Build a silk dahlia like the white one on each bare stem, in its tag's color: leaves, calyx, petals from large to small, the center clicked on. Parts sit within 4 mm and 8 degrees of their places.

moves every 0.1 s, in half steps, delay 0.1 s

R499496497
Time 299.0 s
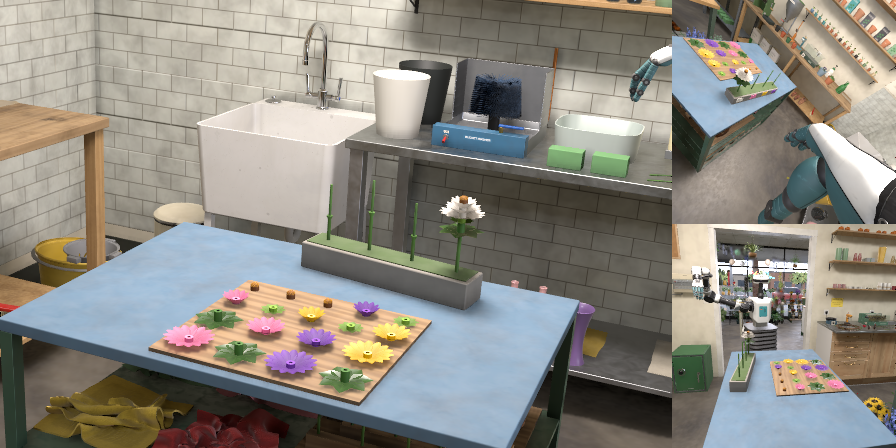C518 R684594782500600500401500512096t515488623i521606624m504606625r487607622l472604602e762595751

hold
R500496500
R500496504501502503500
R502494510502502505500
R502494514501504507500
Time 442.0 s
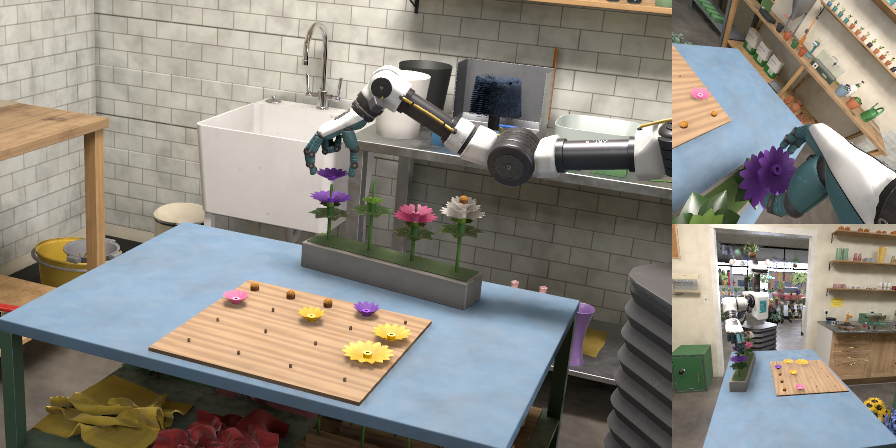C518 R506642770499600500400499508067t516506624i524588625m506588625r490541559l479541553e599620737

R504500500499500502500
R506504501498500504500
R508508502498500504500
R507508499
R505508498
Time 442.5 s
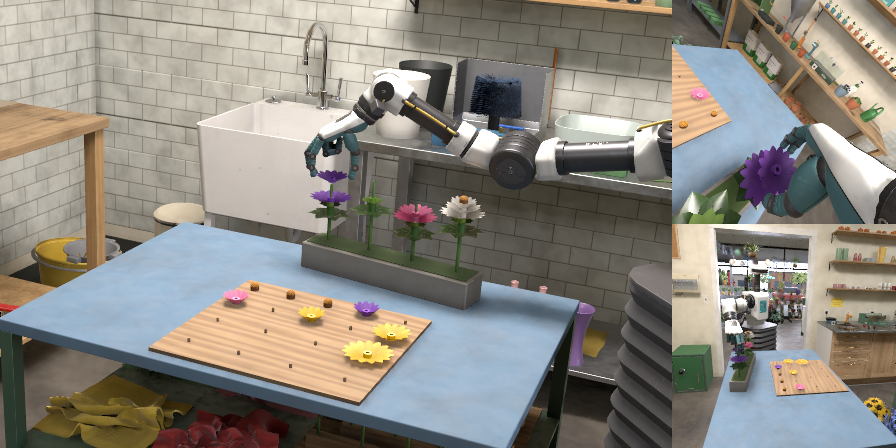C518 R507643771498600499400498508067t516506624i524588625m506588625r490541559l479541553e600622739

R503506497
hold
hold
hold
R505510498
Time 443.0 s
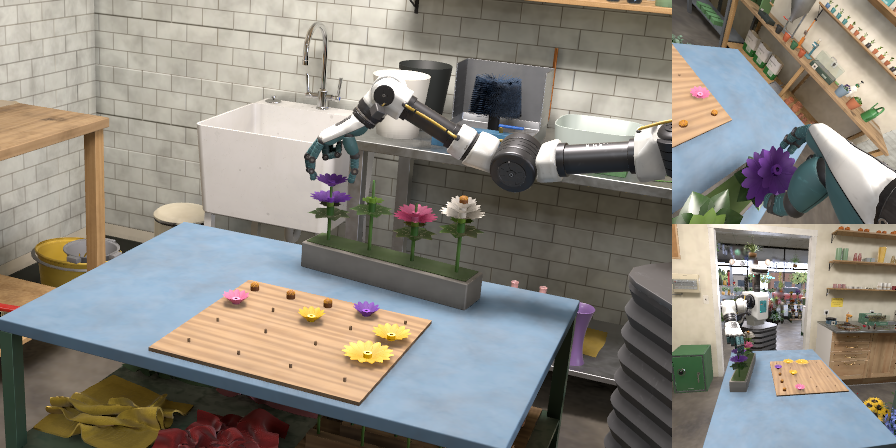C518 R507645771498600499400498508067t516506624i524588625m506588625r490541559l479541553e601623739

R505524498
R505530498
R505524498t500505500i499497500m500498500r500501500
R505514498t500502500i500499500m500499500
R503504497500498500500t500499500i500501500m500501500r500499500
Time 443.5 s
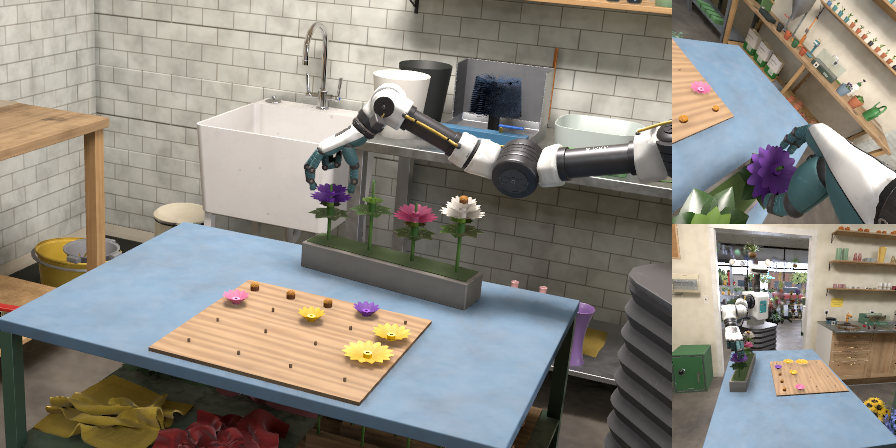C518 R507651771498600499400498508067t516506624i524588625m506588625r490541559l479541553e602626740

R503496497t500497500i500503500m500503500r500499500
R503494497t500495500i500505500m500505500
Rt500493500i500507500m500507500r500500502l500499502
Rt500495500i500504500m500504500r500499503l500498503
Rr500498503
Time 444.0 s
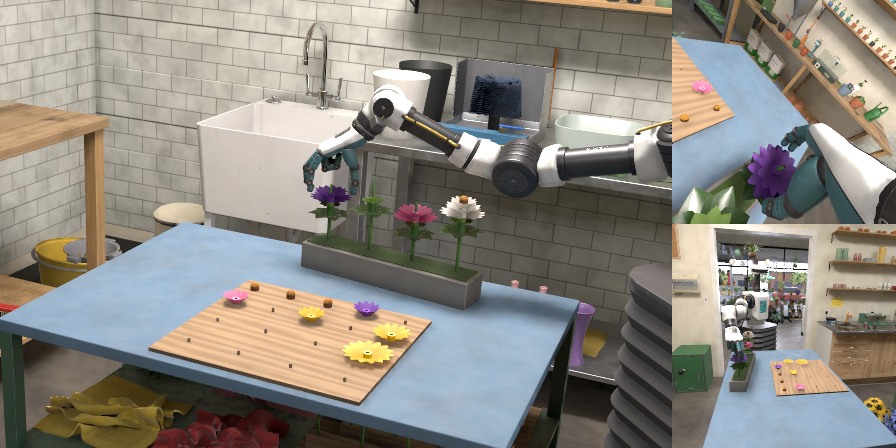C518 R507652771498600499400498507078t516501624i524594625m506593625r490540560l479540554e602626740

R505490498r500500502l501499503
R505478498t500501500r500500502
R505462498
R505450498r500500502l500500502
R492450479502496501500t500492500i500507500m500508500
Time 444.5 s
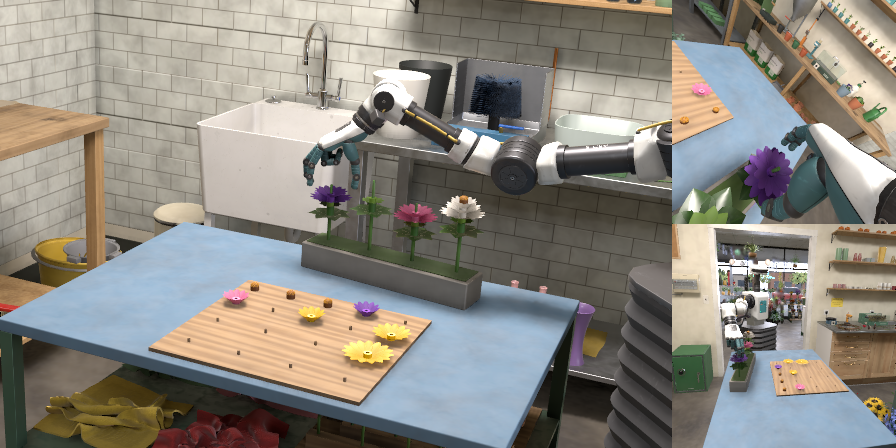C518 R507647771498600499400498507082t516499624i524595625m506595625r491539564l479539558e602625740

R474460446500492500500
R456478414500488500500i500506500m500507500r500501501
R447492399500486500500
R450504393502486501500
R460512385502486501500
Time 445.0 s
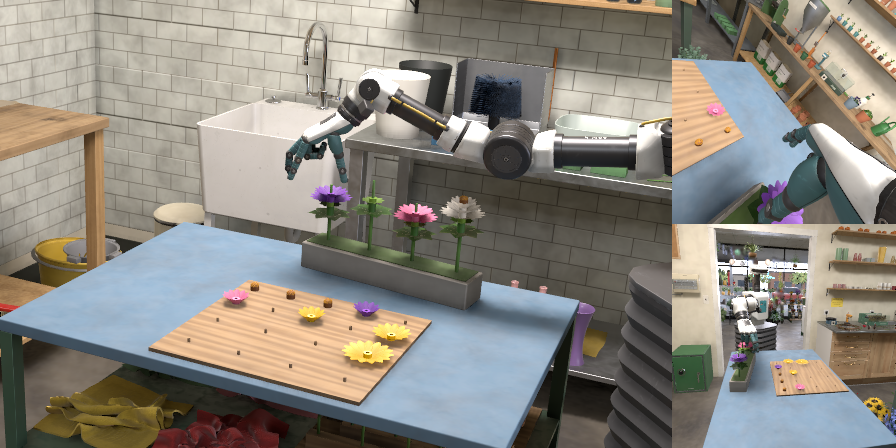C518 R497642754498600499400498498096t515490624i524603625m506603625r491540566l479539559e594614728

R475518383502484501500
R496524390500484500500
R512530402500484500500
R529536403500484500500
R540540399500484500500
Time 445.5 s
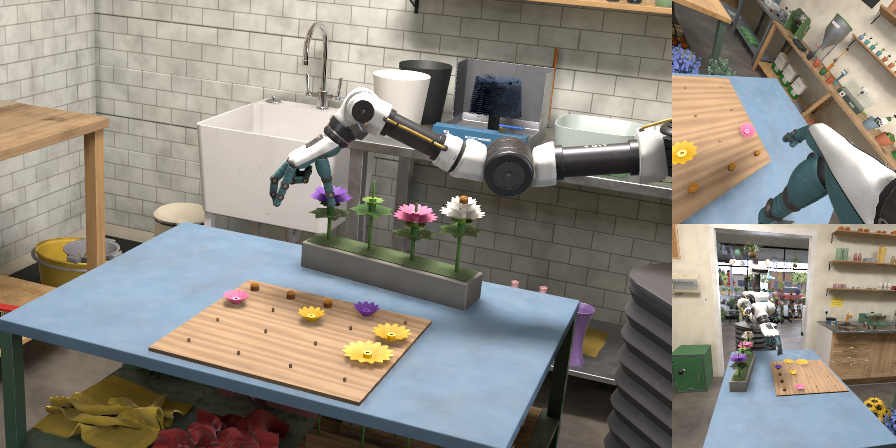C518 R493648727498600500401498485096t515490624i524603625m506603625r491540566l479539559e592619715

R549544393500484500500
R554548388498482499500
R554548386498482499500
R553550386501482498500
R553550386501484498500
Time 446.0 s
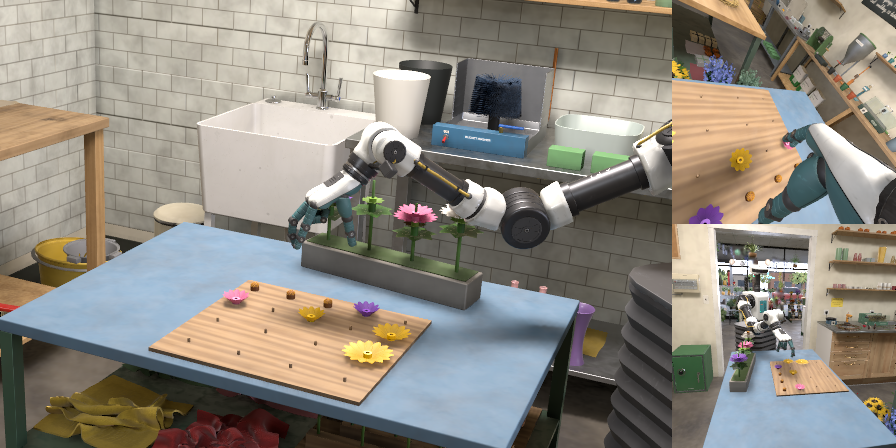C518 R504659703498600499404498472096t515490624i524603625m506603625r491540566l479539559e601643708

R553550386501484498500
R552548387498482499500
R552548387498482499500
R551548389500484500500
R550548391500484500500
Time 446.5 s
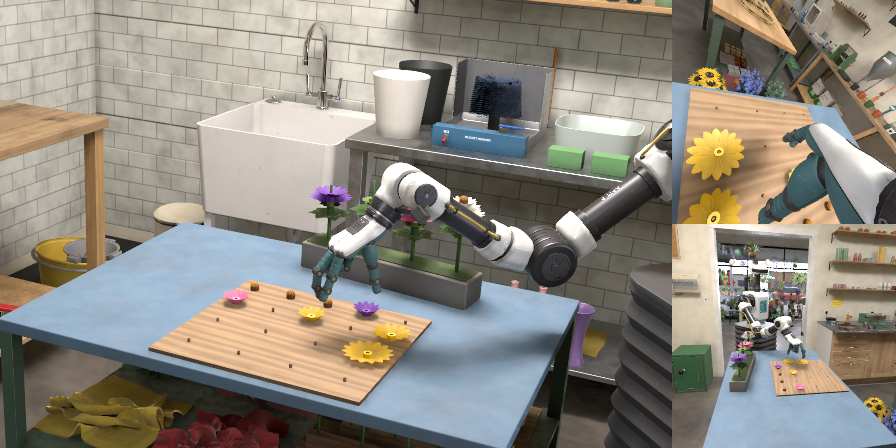C518 R517673674499600499409499458096t515490624i524603625m506603625r491540566l479539559e611656693

R546542405500484500500
R534530430500488500500
R520516456
R510506478501498498500
hold
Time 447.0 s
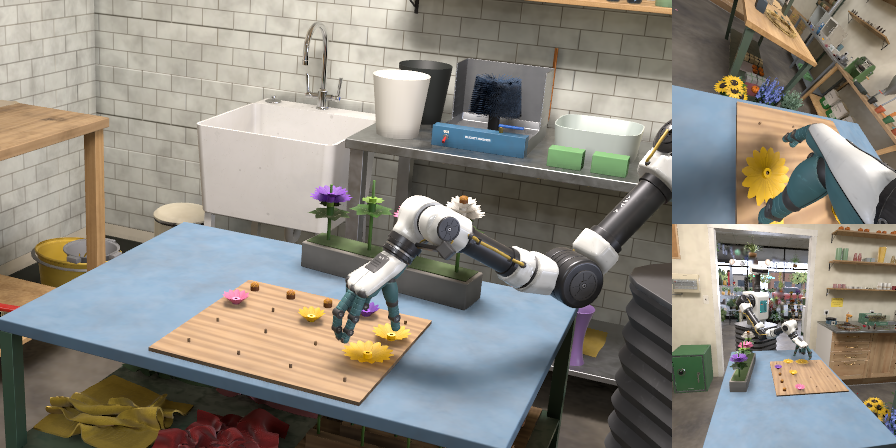C518 R526683653499600499414499448096t515490624i524603625m506603625r491540566l479539559e620662680

R503496499
hold
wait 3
R500496500
hold
hold
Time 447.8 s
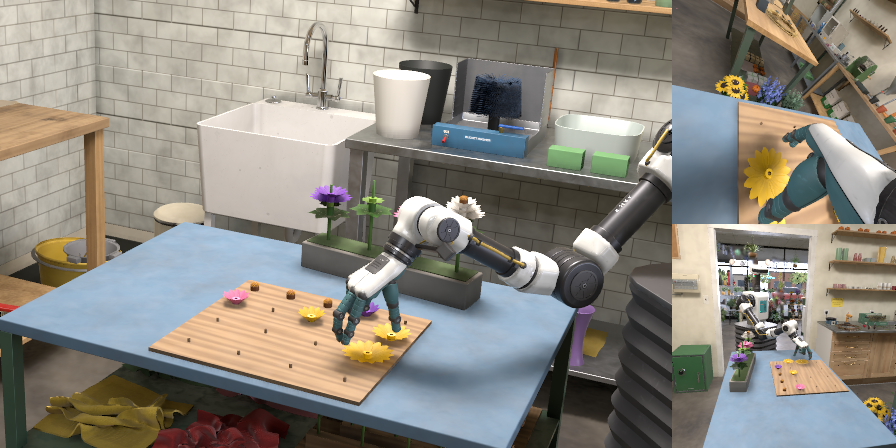C518 R526683653500600500415500448096t515490624i524603625m506603625r491540566l479539559e620661679

hold
R503510499
R505524498
R505532498
R503528497
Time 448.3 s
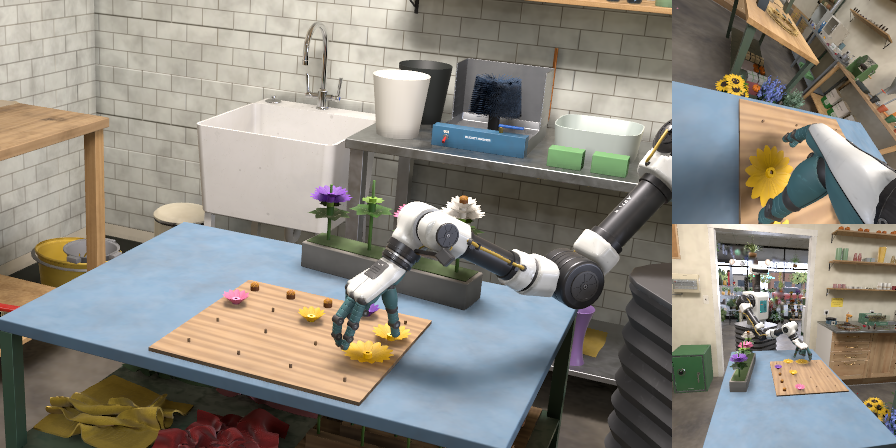C518 R527686653500600500415500448096t515490624i524603625m506603625r491540566l479539559e620662680

R501522498
R503518499t500506500i500495500m500494500
R503508499499498502500i500489500m500489500
Rt499506500
Rt499500500i500502500m500499500
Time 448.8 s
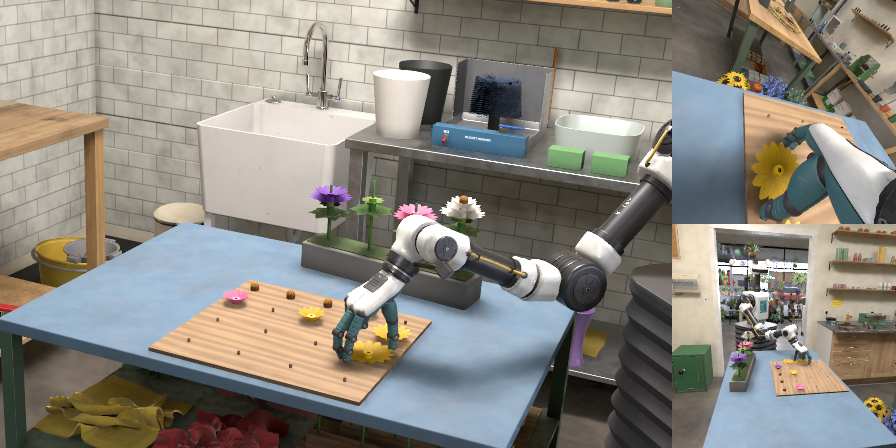C518 R526691653499600500415499448088t516495624i524598626m506598625r491540566l479539559e622664680

Rt500507501i500500501m500499500r499500499
Rt501509502i499499501r499500497l500501498
Ri500497500m500497500l501500497
Rt500506501i500497500m500496500r500500497l501500497
Rr500500497l501500498
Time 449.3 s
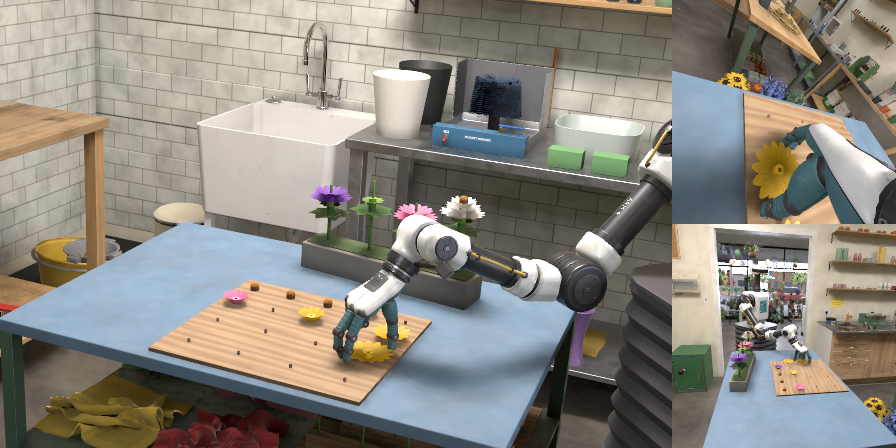C518 R527691653499600499415499447086t515497625i524598625m506598625r490540563l479539557e622664680

Rl500501498
R503486499
R503466499r500501498l500501498
R502438501
R502412501
R499404517
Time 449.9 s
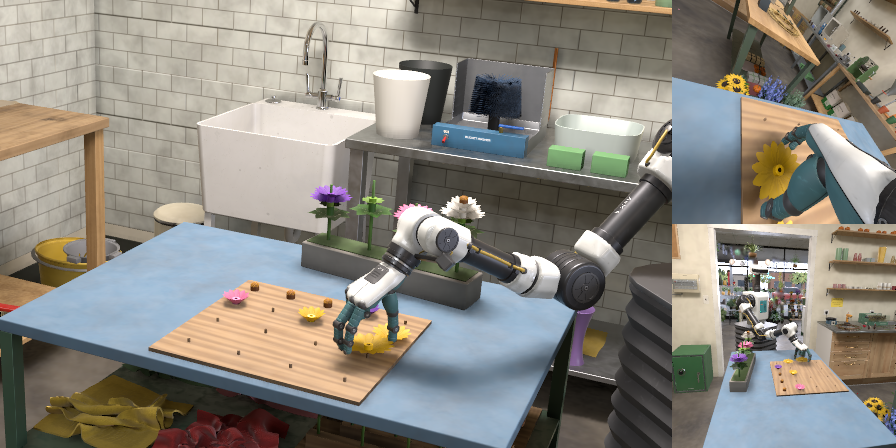C518 R526688653499600499415499447086t515496624i524597625m506597625r490541560l479540554e620662680

R492406541
R486416568
R482422591500496500500
R480428605501494498500
R479428612500494500500
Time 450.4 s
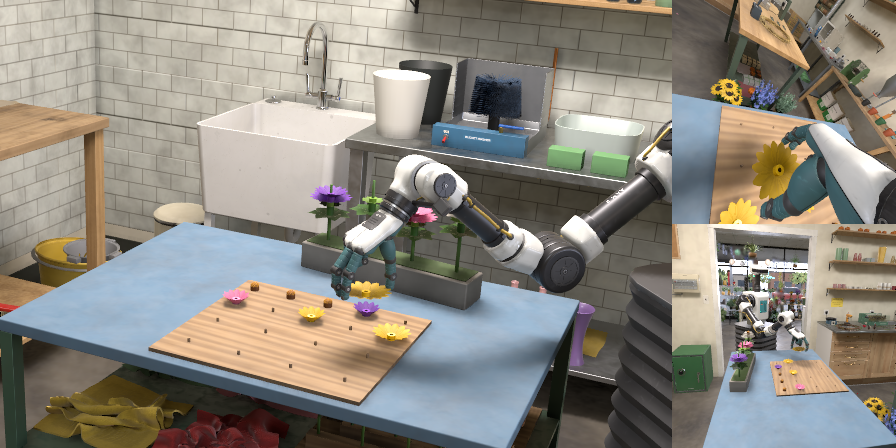C518 R524664665499600499415499447086t515496624i524597625m506597625r490541560l479540554e611656688

R478428611500494500500
R478430611
R478428611500496500500
R478430609500496500500
R479430612500494500500
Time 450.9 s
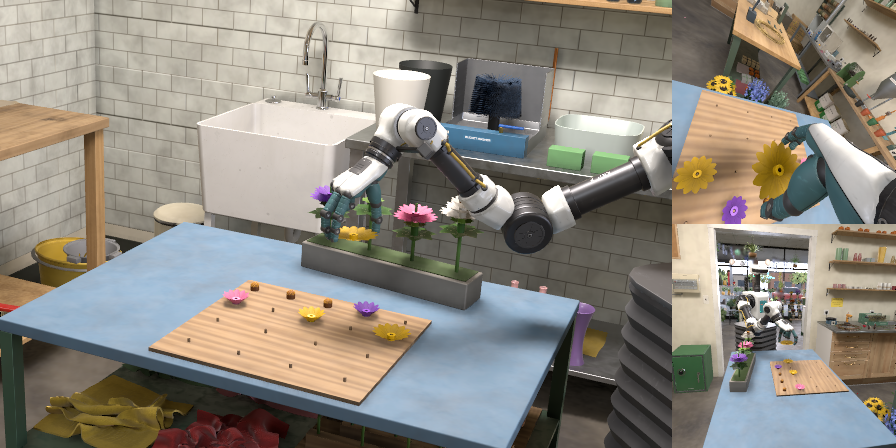C518 R517647694499600499418499443086t515496624i524597625m506597625r490541560l479540554e601644710

R483434613500494500500
R493442616
R506452622502496501500
R526472624502494501500
R546492620
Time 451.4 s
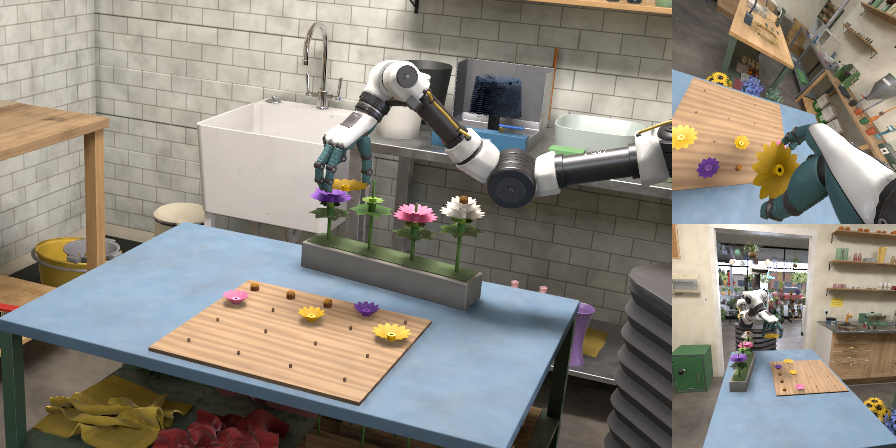C518 R513633724500600499421499439086t515496624i524597625m506597625r490541560l479540554e597626727

R559506615500496500500
R564512609500496500500
R558512590500496500500
R544510567500496500500
R527504537
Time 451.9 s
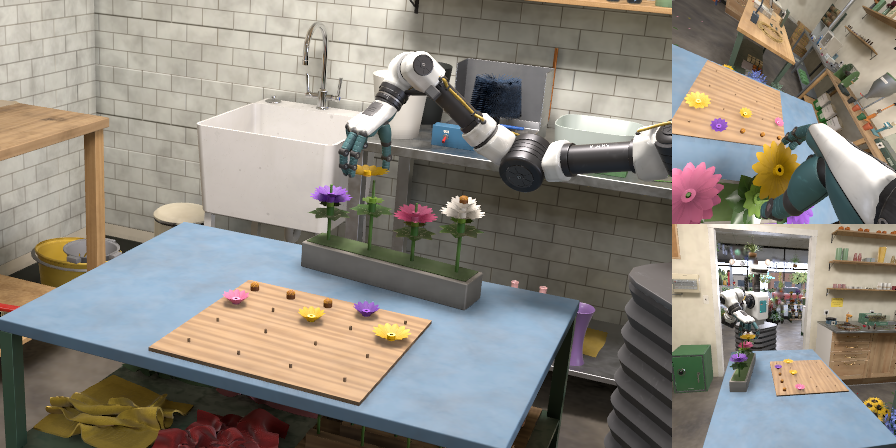C518 R525634750499600500423499436086t515496624i524597625m506597625r490541560l479540554e609625751

R513500515
hold
hold
hold
R503500497504500502500
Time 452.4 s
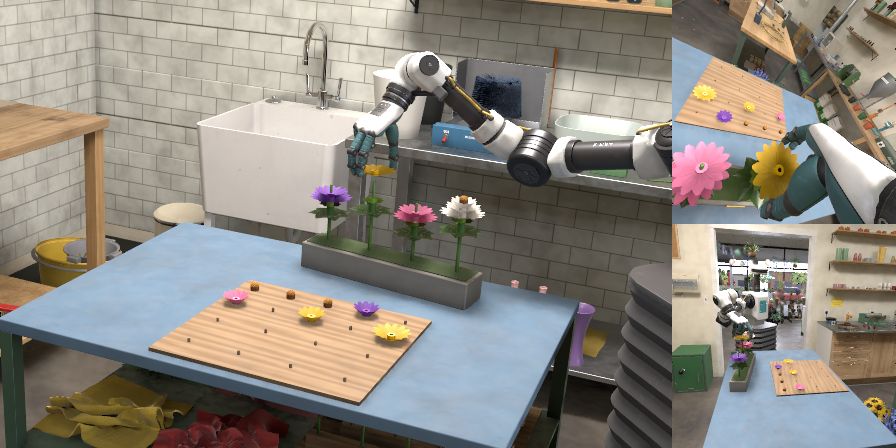C518 R529635757499600500424499435086t515496624i524597625m506597625r490541560l479540554e613624756

R504506495505500503500
R503510497505500503500
R503510497
R503510499
R503512499
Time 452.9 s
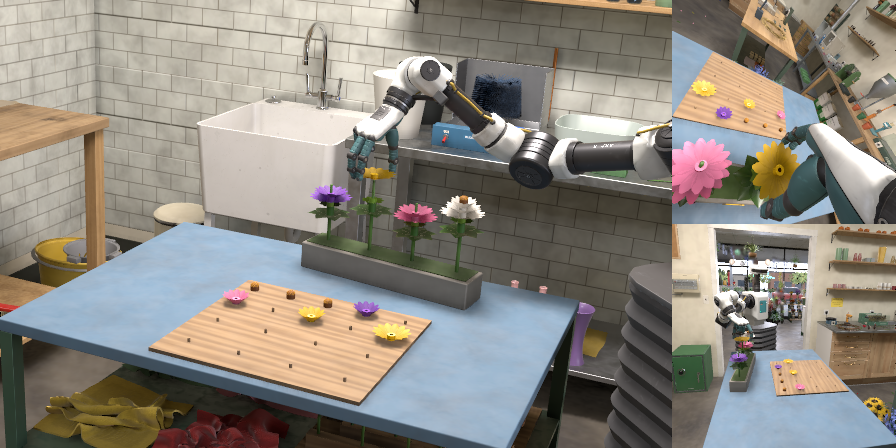C518 R529637757498600502424500435086t515496624i524597625m506597625r490541560l479540554e615626757

R503522499
R505532498
R505540498t501506501i499497501r500501499
R503536499t501504501i500498501m500497501
R502520496t500501500i500499500m500499500r499500500
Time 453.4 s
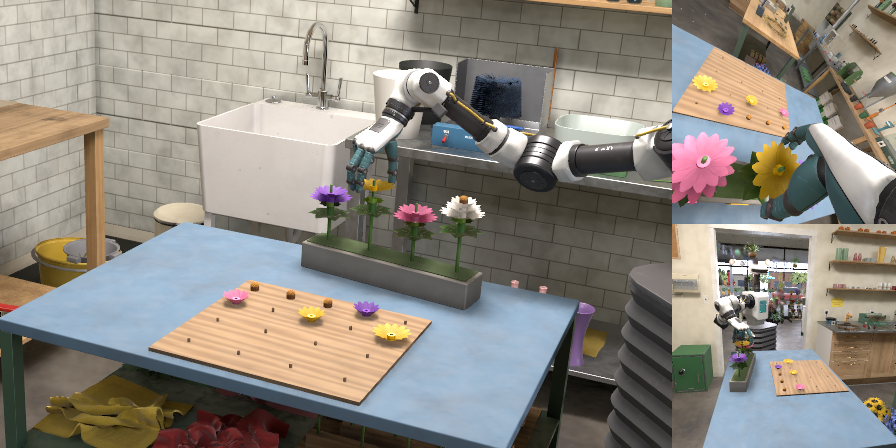C518 R529645757498600503424500435086t515496624i524598625m506597625r490541559l479540554e618628759

R502506496500498500500t499499500i500501500m500501500r500499501
Rt499497500i500503500m500503500
Rt500495500i500505500m500506500
Ri500505499r500500502l500500502
Ri500502500r500499503l500500503
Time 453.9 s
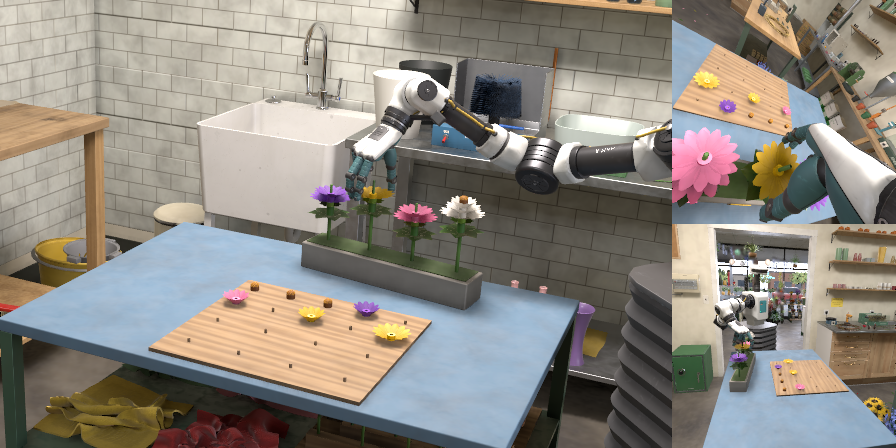C518 R529648757498600503425500434093t515493624i524601626m506600625r490541560l479540554e618629759

Rt500499500l500500503
R505486498r500499503
R505470498l500500502
R503448499r500500502
R503432497
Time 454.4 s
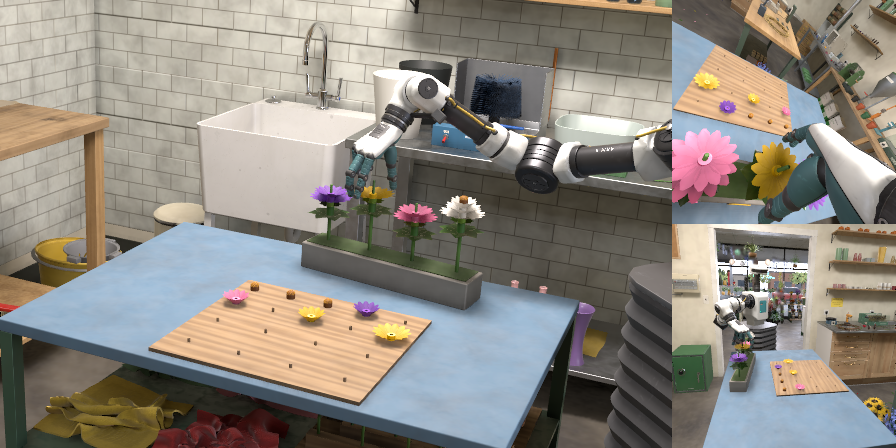C518 R529647757498600502425500434096t516490624i524603625m506604625r490539563l478540557e618629759

R506430477500502500500t499507501i500495500m500495500r500501502l501499502
R510442441500508500500
R513462405500512500500i500495500m500495500
R515476381498514499500t500502500m500499500
R516488369498516499500t500504500i500498500m500497500r500500499l500500499
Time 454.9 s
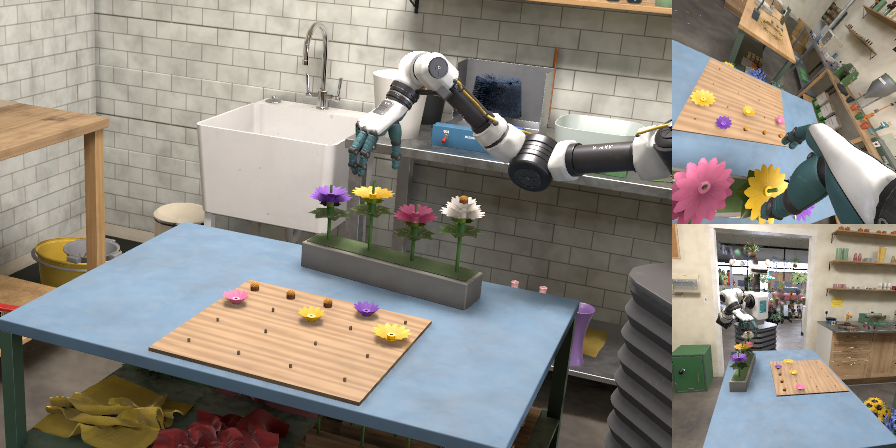C518 R530633750498600502422500437087t515496625i524598625m506599625r490540566l479539560e614628756

R515502366497516501500t500502500i500498500m500497500r499500500l500499500
R515520371499516502500t500503500i500498500r500500499l500500499
R515540377498518499500t500498500i500501500m500499500r500500501l500500501
R514560383498518499500t500499500i500499500m500499500
R513572391498516499500i500499500
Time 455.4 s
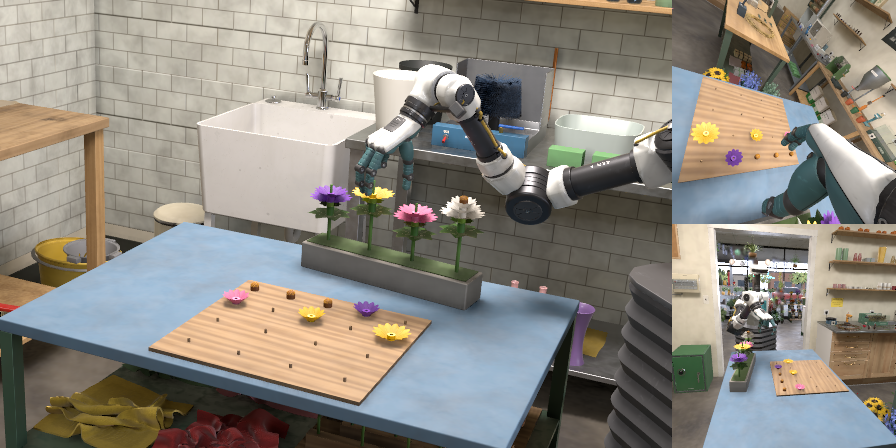C518 R533635715498600501414499450081t515500625i524595625m506596625r490540566l479539559e610643739

R512580398500516500500i500499500
R513582400500516500500r500500499l500500499
R512584402500518500500
R513586405500520500500
R512592415500520500500
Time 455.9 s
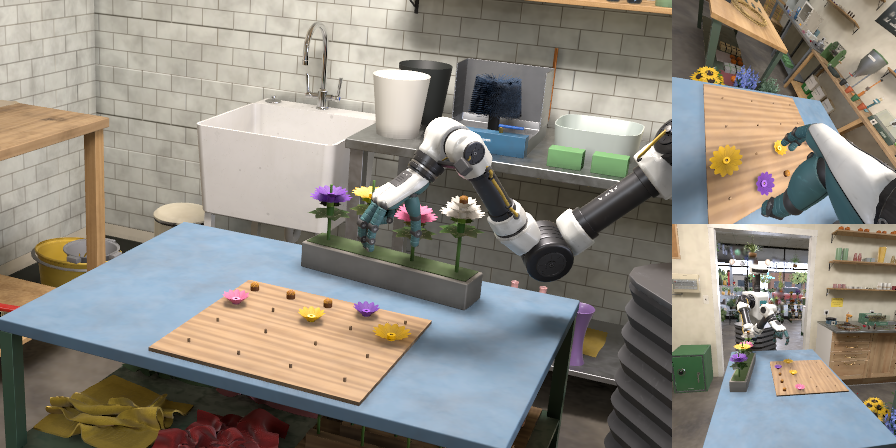C518 R536654692499600500408499462081t515499625i524595625m506595625r490540566l479539560e615662708

R509598432500516500500
R506592454500512500500
R505572476500508500500
R504546491
R503516497499502502500
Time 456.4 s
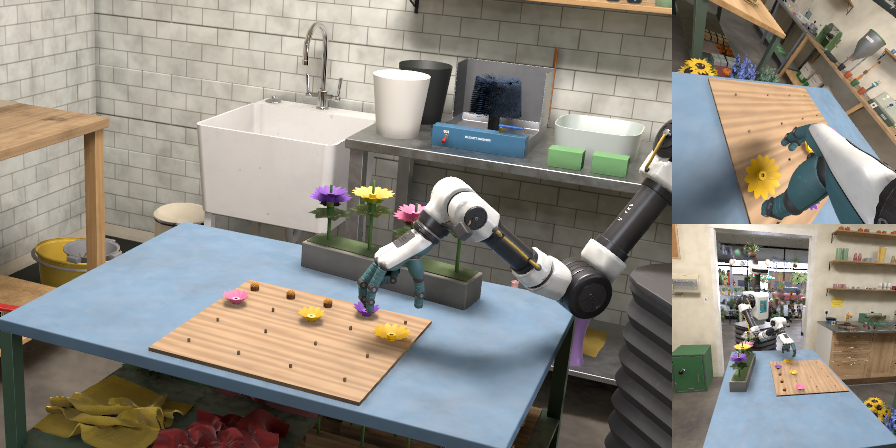C518 R538679674500600500403500476081t515499625i524595625m506595625r490540566l478539559e629671690

R503502499
hold
hold
R501508498
R501522498
R503530499
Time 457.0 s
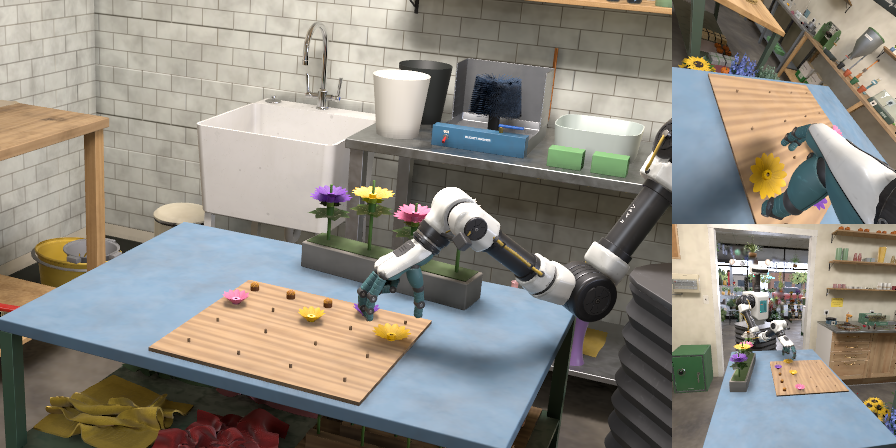C518 R538682674499600500403499477081t515499625i524595625m506595625r490540566l478539559e630672690

R503526499
R503522499
R503516499t500504500i500494500m500494500
R503510497t500510500i500488500m500488500
R503502499500498500500i500489500m500488500
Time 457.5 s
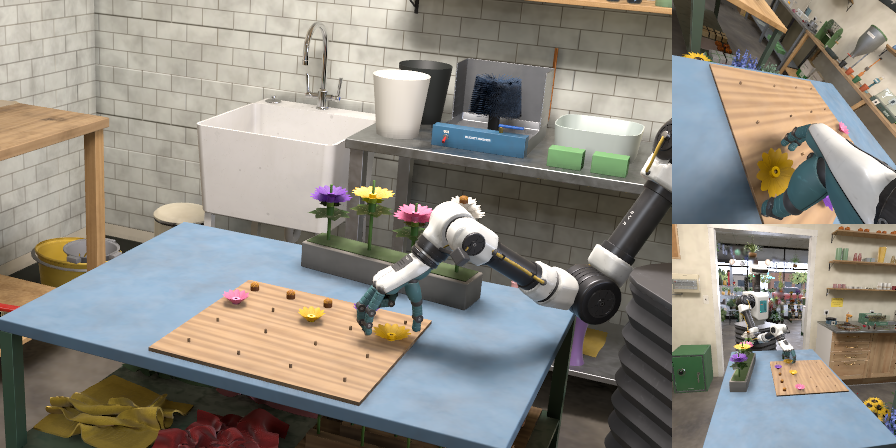C518 R538689674499600500403499477079t515499625i524594625m506594625r490540566l478539559e633674691

Rt500509499i500496500m500495500
R503496499500500500500t500501500i499500500m500501500
R503496497500502500500t500504501i499499500m500499500r500500498l501500498
Rr500500497
Rt501507500i500496500m500496500l501500497
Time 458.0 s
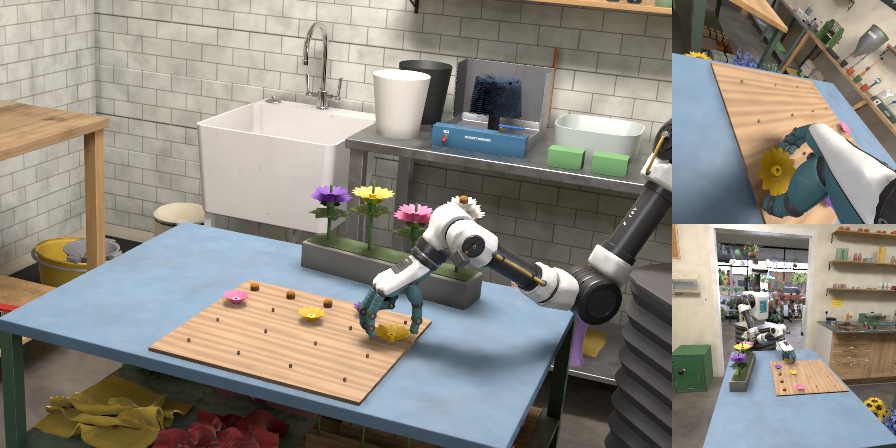C518 R538690674499600500403499476069t515503625i523587625m506588625r490540565l479539559e633674691

Rr500500497
Rr500500497l500500498
R503486499t500506500l500501498
R503466499r500501498
R500440504
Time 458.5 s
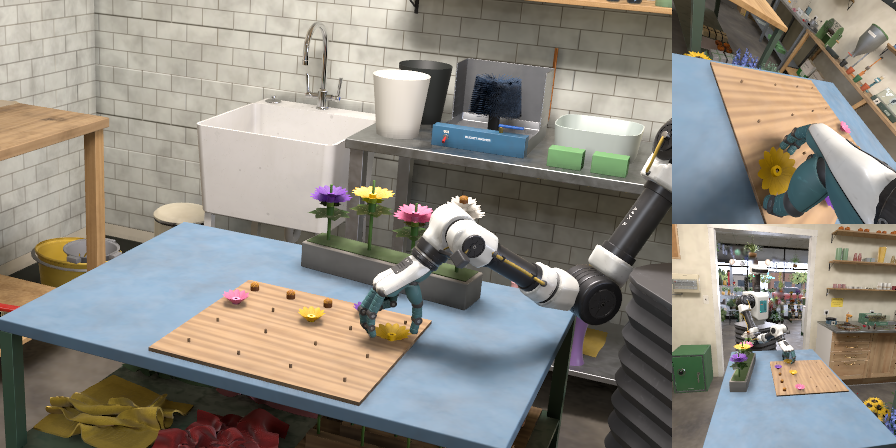C518 R538690674499600500403499477068t515504624i524587625m506587626r490540561l479539556e633674691

R500418513
R499404530500496500500r499501499l500501499
R498402552500490500500
R494398570500484500500
R495398577500482500500
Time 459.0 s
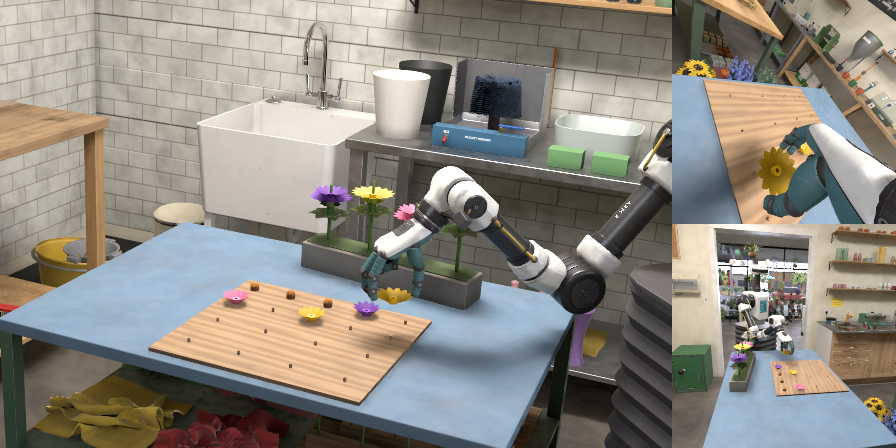C518 R537673678499600500403499475068t515504624i524587625m506587626r490541560l479541554e624669696

R495398577500484500500
R495398577500486500500
R495394577500486500500
R495398577500484500500
R495402579500484500500
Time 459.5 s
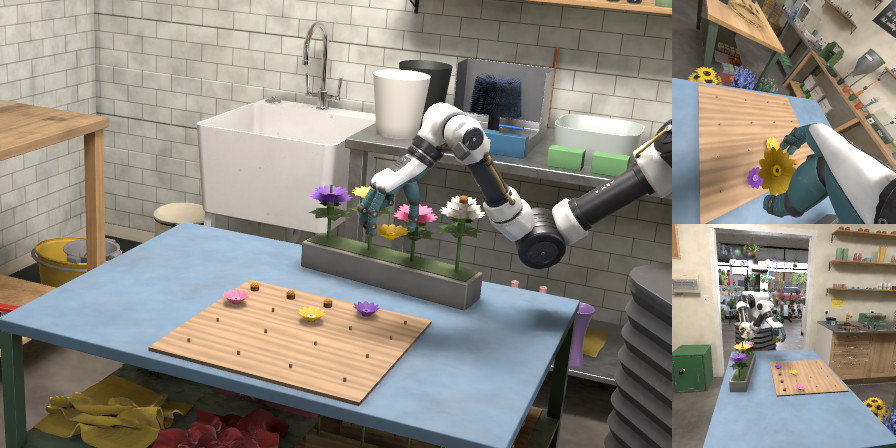C518 R535646700499600500408499461068t515504624i524587625m506587626r490541559l478541554e611654721

R494406585500484500500
R494422594500482500500
R492446609500482500500
R490478617500484500500
R490510618499486502500
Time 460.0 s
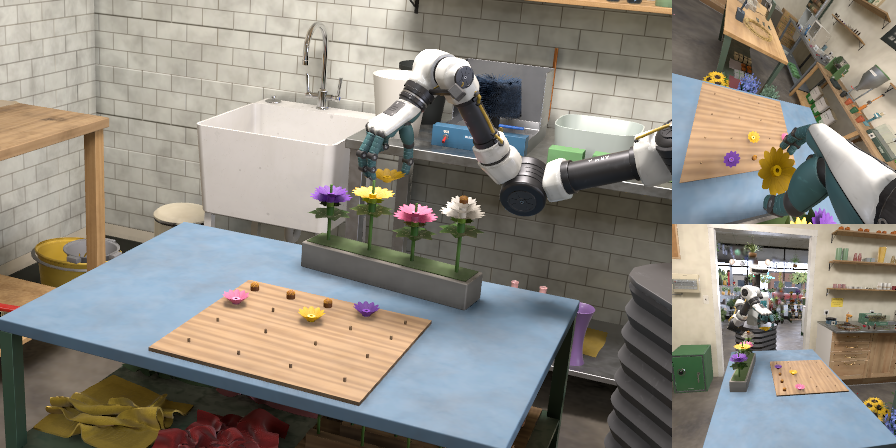C518 R533626720499600500414499448068t515504624i524587625m506587626r490541559l478541554e607634743

R490528617499486502500
R490536612500486500500
R492530593500488500500
R496522566502490501500
R499512539
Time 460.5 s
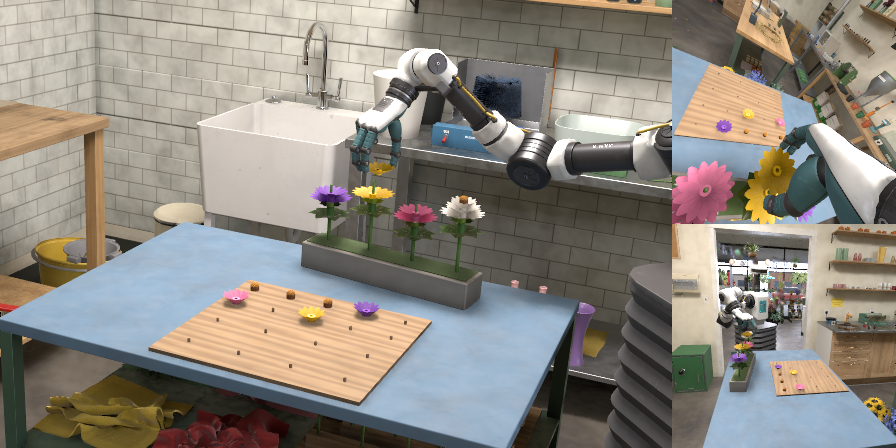C518 R529632752500600499422499437068t515504624i524587625m506587626r490541559l478541554e613625756

R501504516502498501500
hold
hold
hold
hold
R503500497499500502500
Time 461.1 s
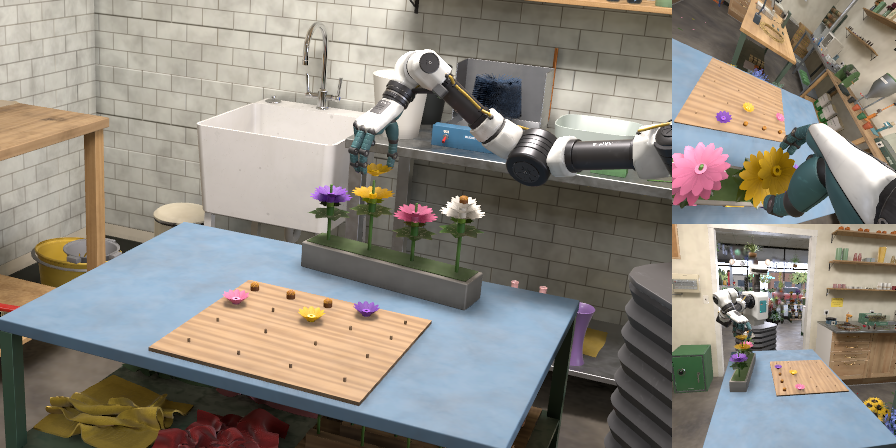C518 R529634758499600500424499435068t515504624i524587625m506587626r490541559l478541554e613624756

R503506497498500504500
R503510499
R503512499
R503514499
R503518499
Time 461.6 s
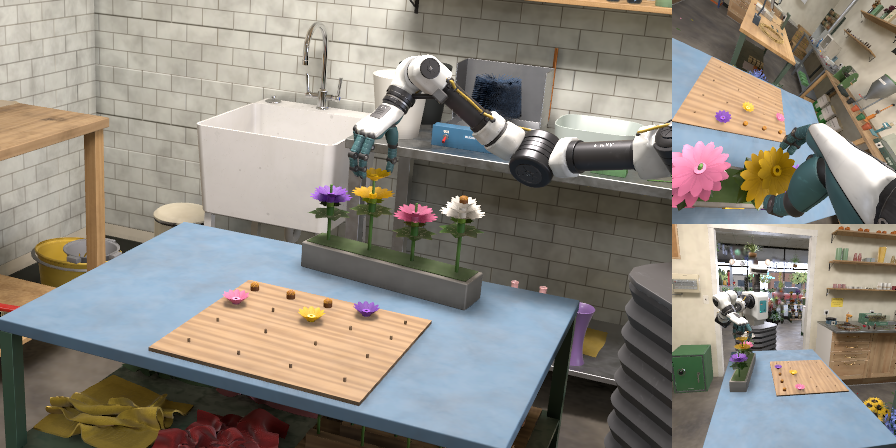C518 R529636757498600499424498435068t515504624i524587625m506587626r490541559l478541554e615625758

R503528497
R503536497t499504500i500497500
R505526498t500501500i500499500m500499500
R503508499500498500500t500499500i500501500m500501500
Rt500497500i500504500m500504500
